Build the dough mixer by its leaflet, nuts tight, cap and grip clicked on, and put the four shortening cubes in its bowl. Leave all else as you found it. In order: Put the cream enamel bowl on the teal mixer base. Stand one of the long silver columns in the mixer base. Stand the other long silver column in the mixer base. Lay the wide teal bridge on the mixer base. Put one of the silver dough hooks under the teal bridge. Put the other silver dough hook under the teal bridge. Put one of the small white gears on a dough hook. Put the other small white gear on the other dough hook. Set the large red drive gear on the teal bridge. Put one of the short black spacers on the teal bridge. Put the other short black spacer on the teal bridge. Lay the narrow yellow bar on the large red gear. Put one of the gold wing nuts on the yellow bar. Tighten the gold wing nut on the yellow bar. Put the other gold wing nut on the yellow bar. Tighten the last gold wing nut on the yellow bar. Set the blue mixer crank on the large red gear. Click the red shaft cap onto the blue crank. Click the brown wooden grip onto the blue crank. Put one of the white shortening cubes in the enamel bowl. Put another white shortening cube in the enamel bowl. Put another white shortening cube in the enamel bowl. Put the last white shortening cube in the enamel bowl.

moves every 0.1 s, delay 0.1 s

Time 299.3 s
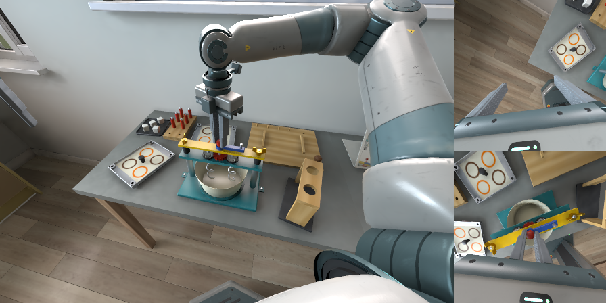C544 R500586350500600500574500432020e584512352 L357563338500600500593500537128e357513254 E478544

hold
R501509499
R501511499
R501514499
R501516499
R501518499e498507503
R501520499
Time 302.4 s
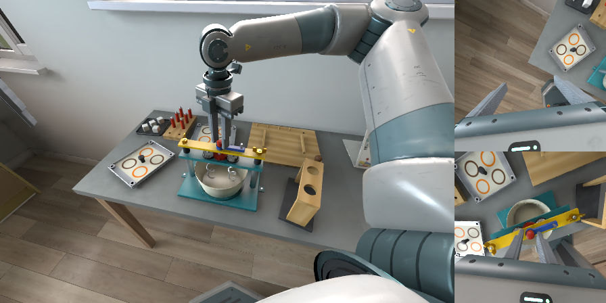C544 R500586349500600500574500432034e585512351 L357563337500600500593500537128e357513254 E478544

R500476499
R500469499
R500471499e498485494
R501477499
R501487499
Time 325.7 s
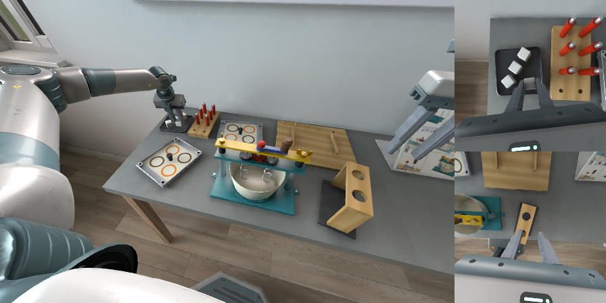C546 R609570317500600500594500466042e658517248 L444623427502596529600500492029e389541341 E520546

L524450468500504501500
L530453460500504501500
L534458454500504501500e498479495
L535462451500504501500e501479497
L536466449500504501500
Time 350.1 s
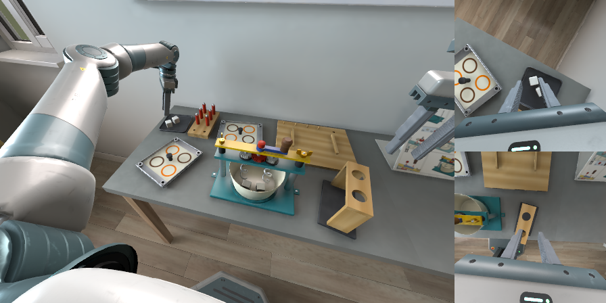C546 R609570316500600500594500466042e658517248 L427617431474596487458501591044e425541357 E520546

L500517501
hold
L501502499
hold
hold
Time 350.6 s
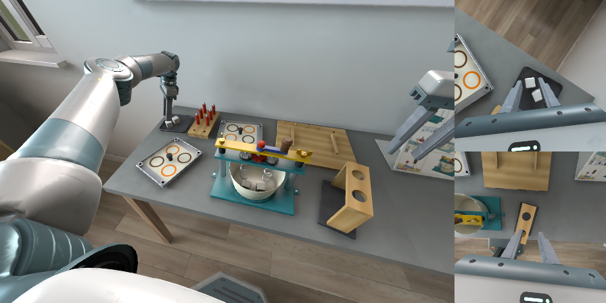C546 R609570316500600500594500466042e658517248 L427623432475596487454500589044e427545358 E520546

hold
hold
hold
L501498497
hold
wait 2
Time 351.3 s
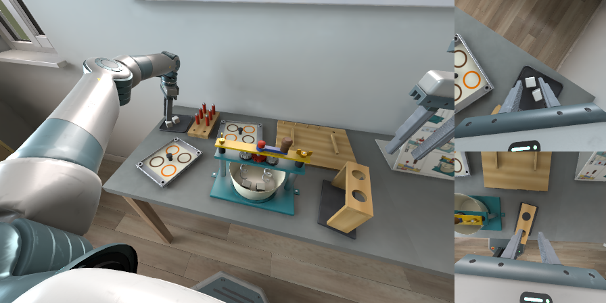C546 R609570316500600500594500466042e658517248 L427624432474596487454500589044e427544358 E520546

L500499498
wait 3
L500504498500500501497
L500510498500501501496
L500517498
L500521498500501500497
L500519498
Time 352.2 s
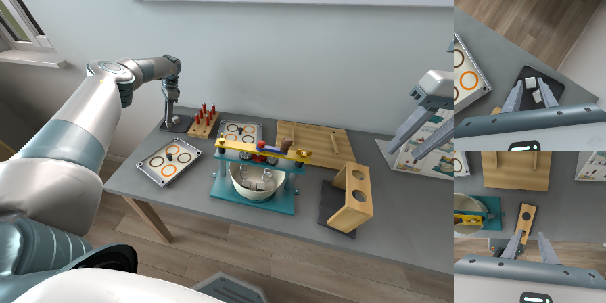C546 R609570316500600500594500466042e658517248 L427628432474596487455500589037e427547358 E520546

L500515498
hold
hold
hold
L500499498500500500497
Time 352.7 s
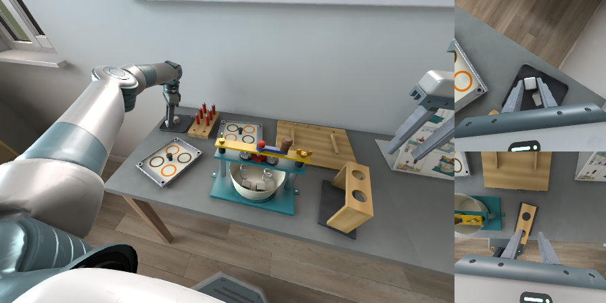C546 R609570316500600500594500466042e658517248 L427632432474596487455500589037e428550358 E520546

L500499498500500500496
hold
L500499498500500500497
hold
L499499498500500500497
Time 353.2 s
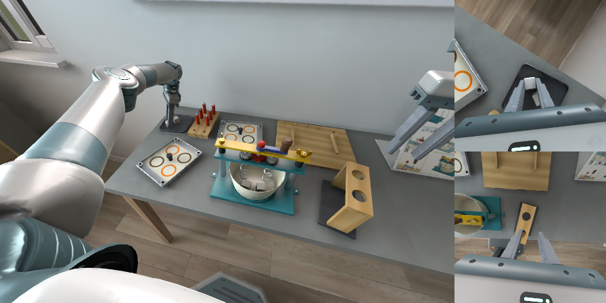C546 R609570316500600500594500466042e658517248 L427633432474596487455500589030e428550358 E520546

hold
hold
L500499498500500500496
L500499498500500500509
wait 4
L500492498
L500484498
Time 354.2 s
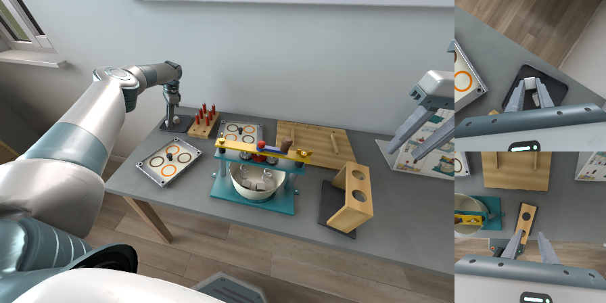C546 R609570316500600500594500466042e658517248 L427633432474596487455500589029e429550358 E520546

L500470498501499500500
L503459496501497500500
L512452490501494500500
L522452483500490500500
L535457474500488501500e497469496
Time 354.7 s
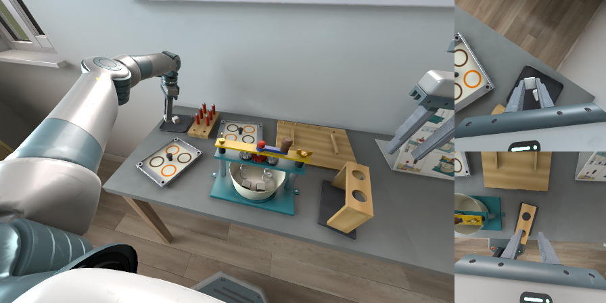C546 R609570316500600500594500466042e658517248 L429619430474596487452499588029e425540357 E520546

L545463468500486501500e498471495
L552469464501485501500e500473496
L555473462501485500500e504477498
L557476461500485500500
L558477461500485500500
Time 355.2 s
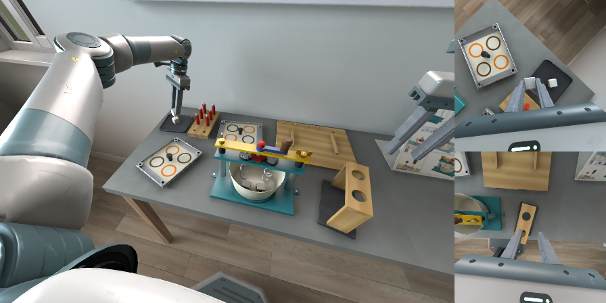C546 R609570316500600500594500466042e658517248 L449605417476596483435497576029e423528355 E520546

L559478462500485500500
L559479462500485500500
L558480462500485500500
L558480462500485501500e525485501
L558481462500485501500e528484501
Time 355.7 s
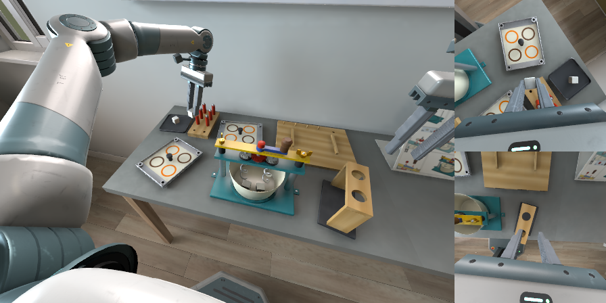C546 R609570316500600500594500466042e657517248 L473597402479596479420496560029e429521354 E520546

L559482461500485501500
L559484461500485501500
L559485461500485500500
L558488461500485500500
L558490461500485500500
